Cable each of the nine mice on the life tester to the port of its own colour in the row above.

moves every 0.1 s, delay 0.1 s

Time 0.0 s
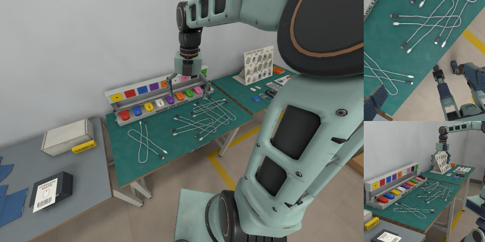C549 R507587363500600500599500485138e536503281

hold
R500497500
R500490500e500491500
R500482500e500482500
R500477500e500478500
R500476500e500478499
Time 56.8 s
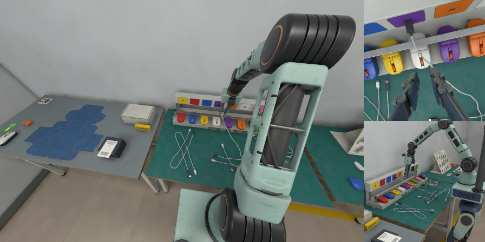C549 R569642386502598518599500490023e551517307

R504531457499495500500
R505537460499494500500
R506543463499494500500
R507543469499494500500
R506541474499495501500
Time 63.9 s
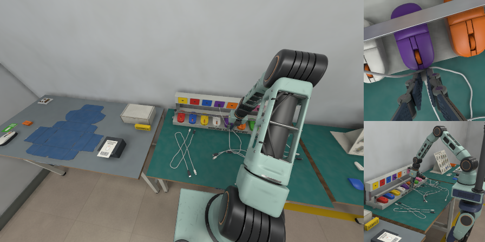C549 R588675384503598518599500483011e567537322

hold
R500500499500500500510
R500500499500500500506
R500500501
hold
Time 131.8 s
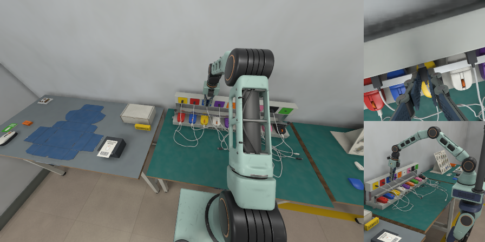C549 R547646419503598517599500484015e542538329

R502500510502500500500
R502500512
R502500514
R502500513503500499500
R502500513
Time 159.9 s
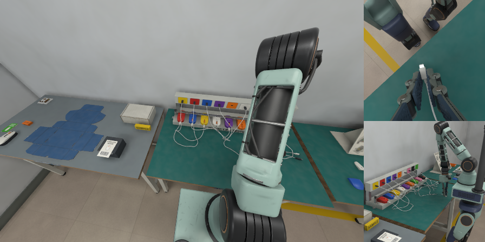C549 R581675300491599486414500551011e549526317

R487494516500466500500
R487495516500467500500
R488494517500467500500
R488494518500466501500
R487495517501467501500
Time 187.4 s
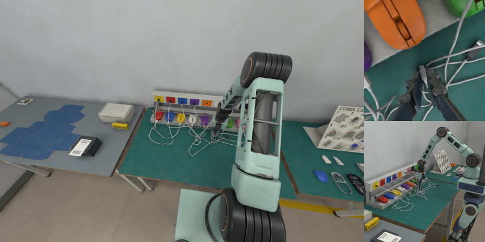C549 R561685378502600507594500466011e554540328

R500495500
R500487500
R501475499498497500500
R503468500497493501500
R505476503495488502500
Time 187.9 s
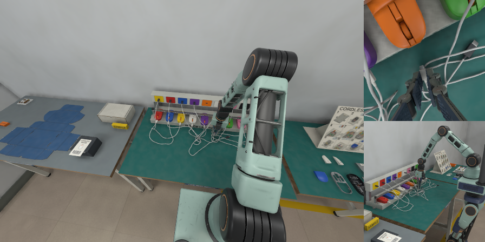C549 R561677378502600505595500469011e555534324

R507490506493485502500
R506501510495488501500
R503507509
R500506505
R500503502
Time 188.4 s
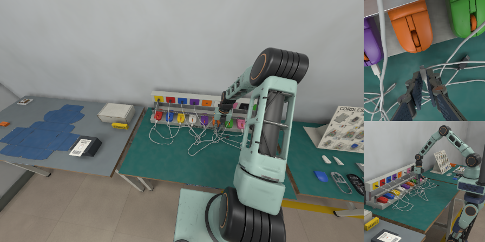C549 R564675381500600498599500485011e559539326

hold
hold
R502500504
R504500507
R505500509
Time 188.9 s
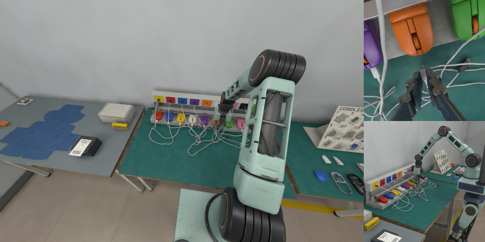C549 R565675383500600498599500485011e559539326

R504500509
R503500508
R502500508
R501500508
R501500508
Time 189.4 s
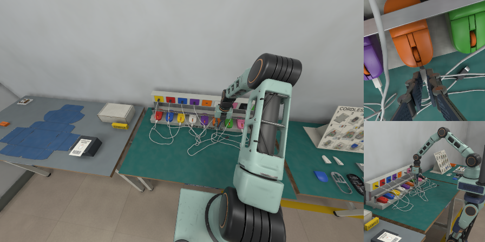C549 R566675387500600498599500485011e560542328

hold
R501501506
hold
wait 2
R501501508
R501500509
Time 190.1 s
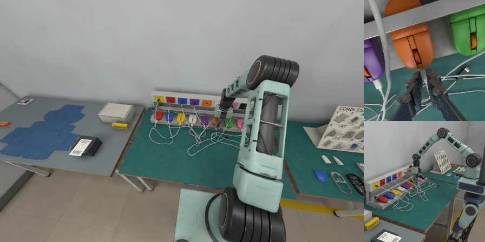C549 R566675388499600497599500485011e560543329

R501500510503500500500
R502500511
R502500511
hold
hold
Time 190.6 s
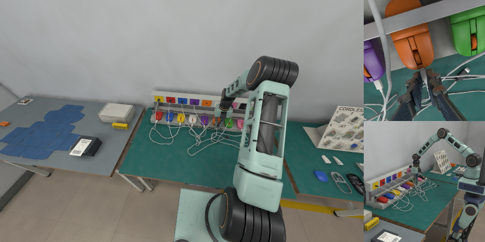C549 R566675389499600496599500485011e560544329

R502500513504500499500
R502500515
R503500517505500499500
R503500518
R503500518
R502500514
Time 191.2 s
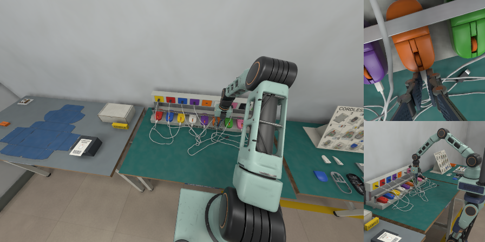C549 R567675390500600497599500486011e560544330

R502500510
R501500506503500500500
R501500502501500500500
R500500498
hold
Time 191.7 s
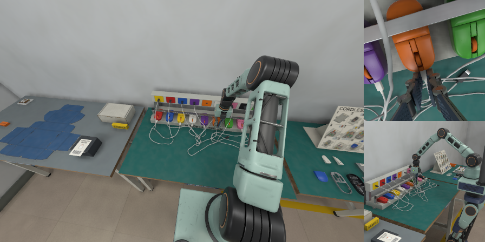C549 R566675389499600498599500486011e560543328

R500500498
hold
hold
R500500498499500500511
hold
hold
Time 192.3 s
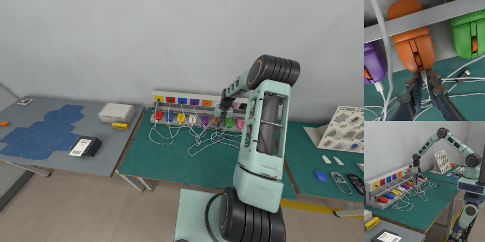C549 R566675388500600498599500486018e560543328

hold
R500497499
R500492498
R499485495500501500505
R499479491500502500500
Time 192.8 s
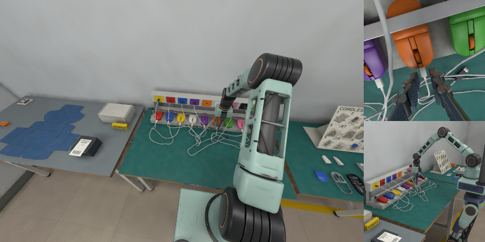C549 R566672387500600498599500485023e560540326

R501478481500506500500
R503485469499512500500
R508492463500519500500
R513497465502524499500
R519500473504528498500
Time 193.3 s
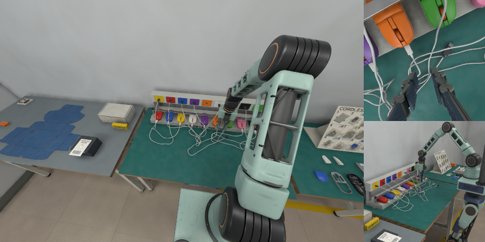C549 R570664372500600500591500459027e558527316

R523503487505529497500
R526506497505529495500
R527509503505529494500
R523513505504526494500
R519517504503522494500
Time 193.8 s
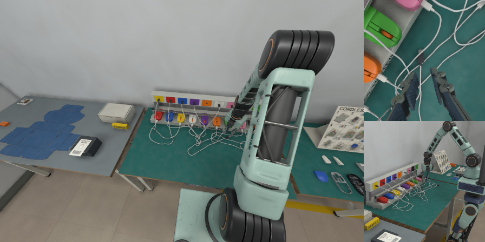C549 R583668369511599508557500418027e553527318

R511518503502515496500
R504515501501509498500
R501510500500504499500
hold
hold
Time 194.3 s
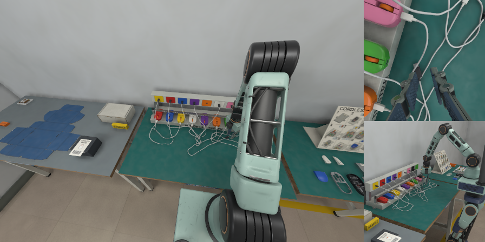C549 R586675370516598507543500410027e550533323

hold
R495503497500501500496
R491506496
R493510497
R497513499
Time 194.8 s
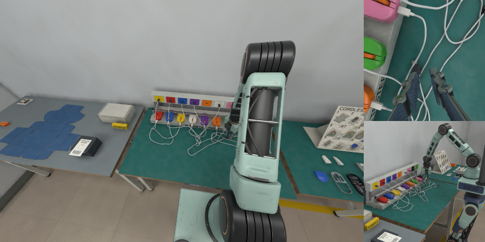C549 R583678369516598507542499409023e549534324

R499513502
R500511506
R500508510
R501505512
R501507510
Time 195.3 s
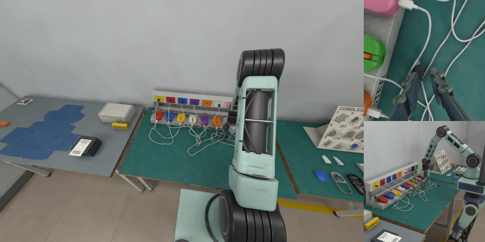C549 R583683372516599507542499409023e549539328

R502511506
R501513502
R500511501
R500506500
R500506500501500501477
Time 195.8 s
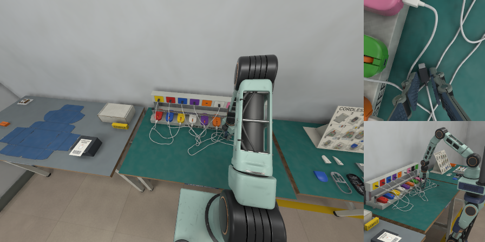C549 R584686374516598507542499409023e549543331

hold
hold
R498505503500500500500
hold
hold
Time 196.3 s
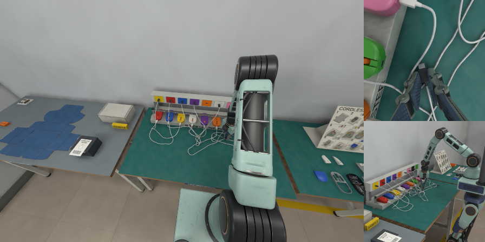C549 R584687374516598506542499409015e549543331

hold
hold
R495501500
R492495496
R489484491501498501500
R488471489501497500500
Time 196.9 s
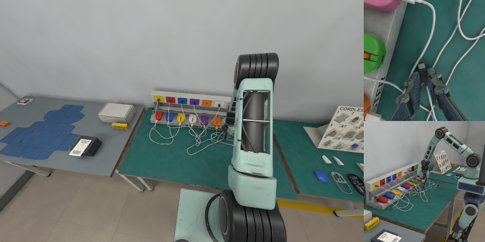C549 R581684371516598508543500410015e548539328

R485462492500493499500
R482458497500487498500
R478456502502480496500
R474455507504474495500
R470457514504472495500
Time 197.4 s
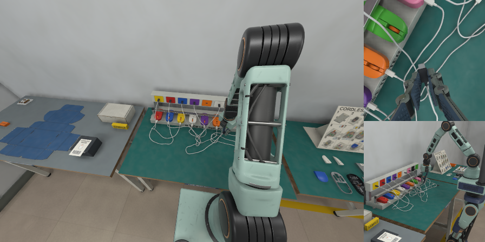C549 R570661371517597517568501426015e540521313

R467461521504472496500
R466470529503473498500
R465478537503475499500
R467488542501479500500
R468493545501482500500e509512517
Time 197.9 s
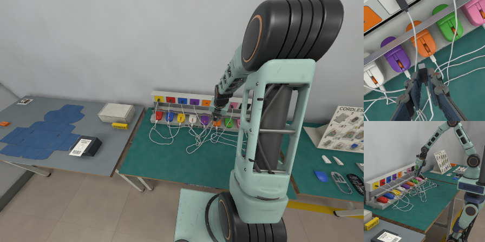C549 R552646388511595529594500466015e538516307

R477498541501486501500e509515519
R486500535501490501500e507516518
R493503532501493501500
R498504530501495500500
R500504525501497500500
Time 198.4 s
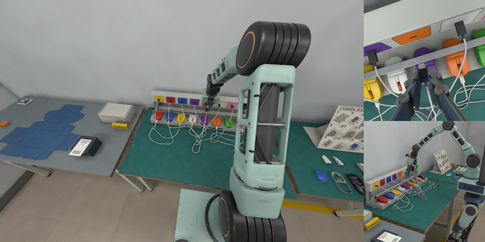C549 R545646407505595530599500484015e542525317

R501503517500498500500
R501501508
hold
R500500499501500500500
hold
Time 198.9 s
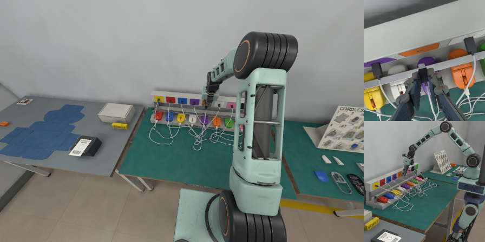C549 R545647412504595531599500486015e543528320

hold
hold
R502500505
R504501509
R505501510
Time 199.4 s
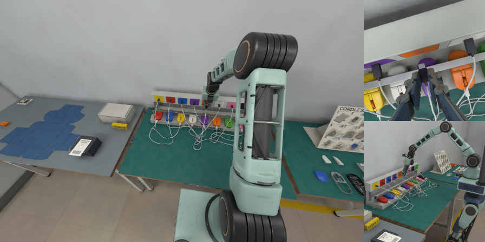C549 R546647414504595531599500486015e544529321

R504501509
R502500508
R501500508
R501500509
R501500510501500500500
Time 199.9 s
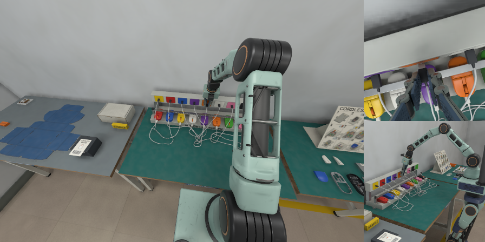C549 R547647418504595530599500486015e545532324

R502500510502500500500
R502500513
R503500515503500499500
R503500517
R503500517
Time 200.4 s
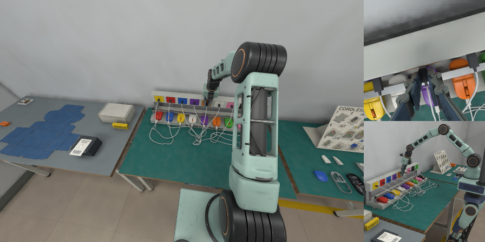C549 R547647421504595530599500486015e545534326

hold
R502500509
R501500506503501500500
R501500502502501500500
R500500499501501500500
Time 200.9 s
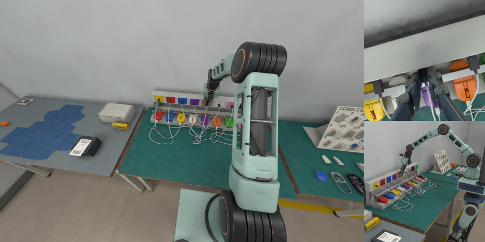C549 R547647420504595531599500486015e545534325

R500500498
hold
hold
R500500498499500500511
hold
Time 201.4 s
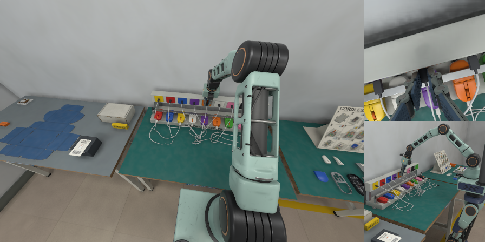C549 R547647420504595531599500486016e545533324

hold
hold
R500497500
R500490498
R502484492500502500500
